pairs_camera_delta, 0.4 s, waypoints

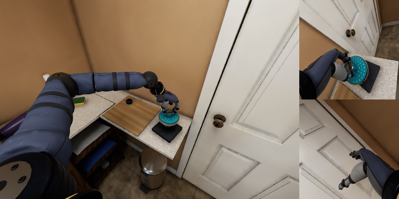R 588 43 146, 35 -59 73, 92 7 -38, 96, tips 15 -12 123, 21 106 124, 4 106 125, -13 107 122, -28 104 102. L 101 66 648, -1 79 62, -97 14 -19, 21, tips 16 -30 124, 24 -66 125, 6 -65 125, -10 -41 57, -22 -41 51. Base. Head 33 38. Camera 597, 0 -79 -61

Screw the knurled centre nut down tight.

R: position x=+1 y=+0 z=+0 | L: position x=+2 y=+0 z=+1 rotation rx=-0.2 ry=+31.8 rz=+24.5 grip=-15 thumb thumb_x=+1 thumb_y=-14 thumb_z=-4 index index_x=-1 index_y=+6 index_z=-2 middle middle_x=+0 middle_y=+6 middle_z=-2 ring ring_x=+0 ring_y=-1 ring_z=-1 little little_x=+1 little_y=+1 little_z=+0 | base forward=+0 left=+0 turn_left=+0.0
